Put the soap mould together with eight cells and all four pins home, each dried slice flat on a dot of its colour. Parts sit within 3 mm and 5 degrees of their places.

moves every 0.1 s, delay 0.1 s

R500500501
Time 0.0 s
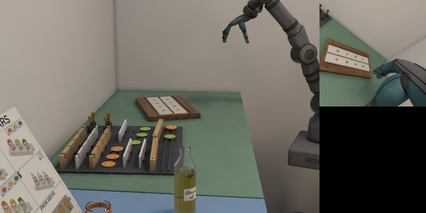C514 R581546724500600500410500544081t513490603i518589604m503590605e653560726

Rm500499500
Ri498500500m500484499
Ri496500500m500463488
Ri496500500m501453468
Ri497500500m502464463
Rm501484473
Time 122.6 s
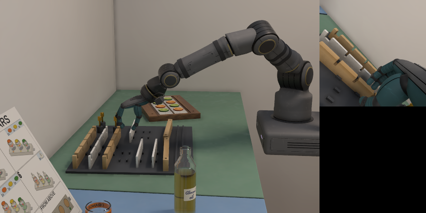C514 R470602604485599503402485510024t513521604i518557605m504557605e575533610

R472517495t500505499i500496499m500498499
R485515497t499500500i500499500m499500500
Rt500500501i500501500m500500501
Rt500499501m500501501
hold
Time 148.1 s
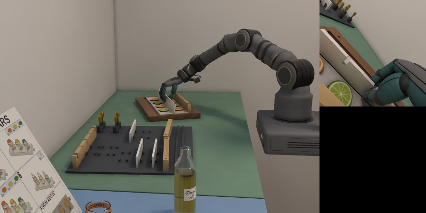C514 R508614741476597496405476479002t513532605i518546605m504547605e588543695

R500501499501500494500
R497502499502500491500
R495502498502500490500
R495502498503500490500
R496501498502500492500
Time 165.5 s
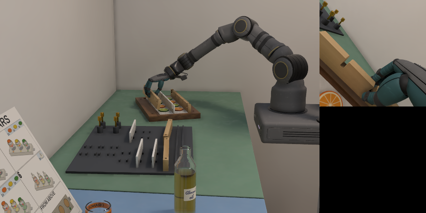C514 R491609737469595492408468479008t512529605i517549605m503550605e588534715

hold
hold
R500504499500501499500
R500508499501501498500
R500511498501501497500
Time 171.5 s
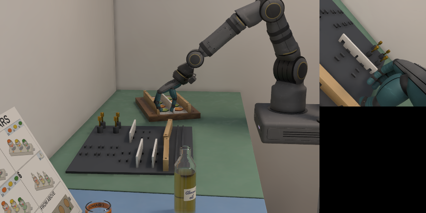C514 R507603652500600500400500509026t513520605i518559605m503559605e597510651

R505520472
R502515486
R501509494
hold
hold
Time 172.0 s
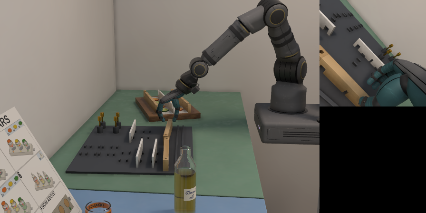C514 R508608645500600500400500510026t513520605i518559605m503559605e596513645

R500500501
hold
R500501501
R499505500500501500500
R498511499
R498515499
R499517500
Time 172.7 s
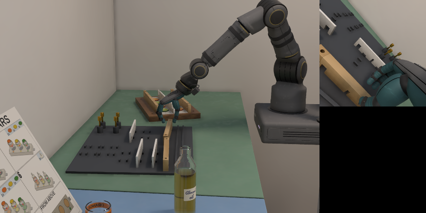C514 R508610644500600500401500510026t513520605i518559605m503559605e595514644

R500516501
R500514501
R500510501
hold
hold
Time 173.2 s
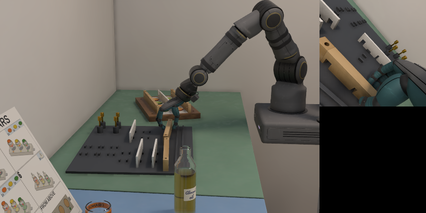C514 R508616644500600500401500511026t513520605i518559605m503559605e592516643

Rt500503500i500497500m500497500
Rt500505500i500494500m500495500
Rt500505500m500495500
Rt500505500i500494500m500494500
Rt500504500i500494500m500494500
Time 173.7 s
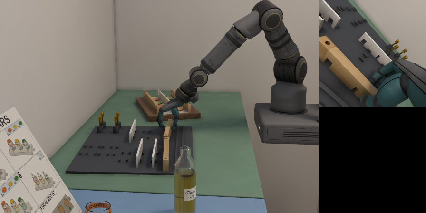C514 R508616644500600500401500511017t513525605i518553606m503554605e592516643

Rt500504500i500498500m500494500
Rt500503499i500497499m501499499
Rt501510496i500494497m501498498
Rt501516494i499490496m501496497
Rt501517494i499489496m500495498
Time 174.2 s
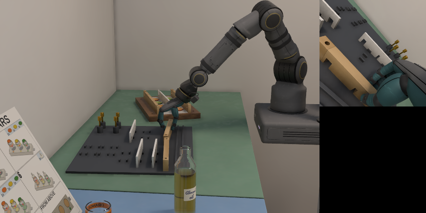C514 R508616644500600500401500511012t513526604i518551605m504551605e592516643

Rm500495498
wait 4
R500499502
hold
hold
hold
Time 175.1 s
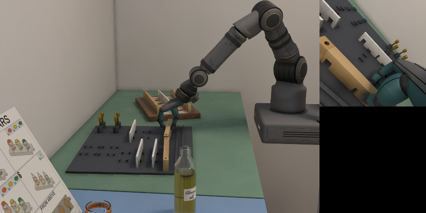C514 R508616645500600500401500511011t513527604i517551605m504551605e592516644

hold
R500494501
R500487501
R500475501
R500464503
R500453509
R499448519499501500500e523483514
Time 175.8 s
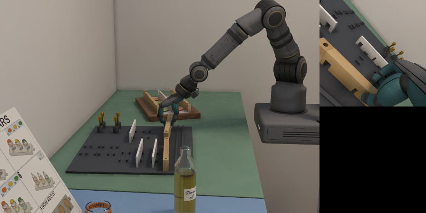C514 R508608645500600500401500510011t513527604i517551605m504551605e597513645

R499454535499504500500
R499466547499508500500
R499479555500514500500
R499487558500519500500
R499492562500522500500t503515495
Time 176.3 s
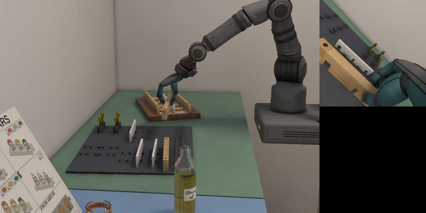C514 R507594659500600500402500520011t513527604i517551605m504551605e602508650

R499495566500523500500
R498498571500523499500
R498499574500522499500
R498500575500521500500
R499499576501521500500
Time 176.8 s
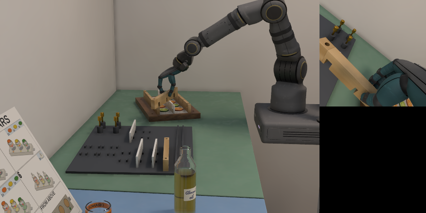C514 R507592685500600499412501548011t514527604i517551605m504551605e596510652

R499500576501521500500
R499499575501521500500
R499500575500521500500
R499500575500520500500
R499500575500520500500e466523520
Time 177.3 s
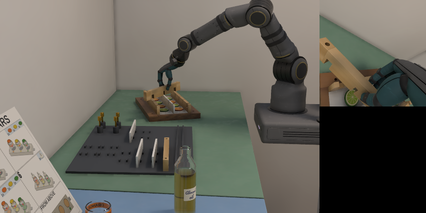C514 R506592714501600499429501570011t514527604i517551605m504551605e585516658

R499500575500520500500
R499500575501521500500
R499500573501522501500
R499500568501523501500
R499501561500524501500
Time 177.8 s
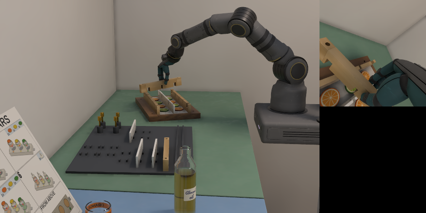C514 R505592743501600499451501587011t514527604i517551605m504551605e572527668

R499502555500523500500
R499504552500521500500t501516494
R500509553500515500500
R500513553
R500518543
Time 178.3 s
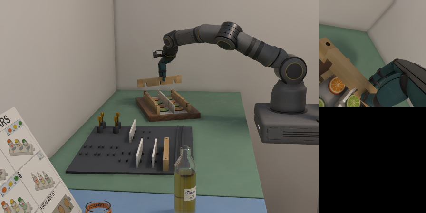C514 R505594764501600499477501597011t514527604i517551605m504551605e565541684

R500519529
R500515515t500515495i500489496
hold
hold
hold
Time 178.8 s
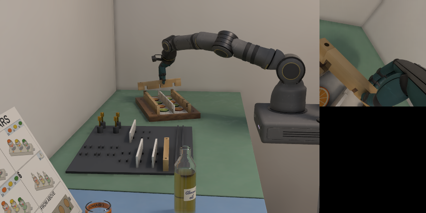C514 R505600774500600499478501598011t513527604i518551605m504551605e565546691

hold
hold
hold
R500499499
hold
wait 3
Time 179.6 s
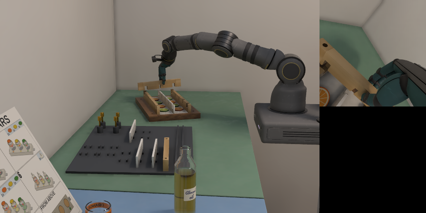C514 R505600774500600499478501598011t513527604i518550605m504551605e565546691

R501502500501501502500
R501504499501501504500
R501506499502501505500t502515495
R501506499502501505500
R500507500
R500508500
